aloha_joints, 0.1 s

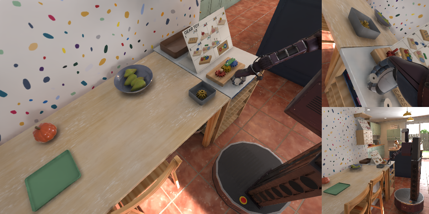R joints 65 57 -102 114 31 -37 50, 441 -139 14, 1 1 -100, 83 56 1, 20, tips 13 23 104, 20 56 105, 5 55 105, -8 33 51, -18 33 46. Torso joints 625. Base. Camera 54 601 809, 54 -24 -81, -54 -83 -11
[1.127, 0.989, -1.778, 1.986, 0.541, -0.648, 0.880, 0.25, 0.013, 0.023, 0.104, 0.020, 0.056, 0.105, 0.005, 0.055, 0.105, -0.008, 0.033, 0.051, -0.018, 0.033, 0.046, 0.625, 0.000, 0.000, 0.000]

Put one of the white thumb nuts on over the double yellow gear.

[1.147, 0.996, -1.788, 1.993, 0.568, -0.639, 0.852, 0.07, 0.014, 0.032, 0.102, 0.019, 0.051, 0.104, 0.005, 0.051, 0.104, -0.008, 0.033, 0.049, -0.017, 0.033, 0.044, 0.625, 0.000, 0.000, 0.000]
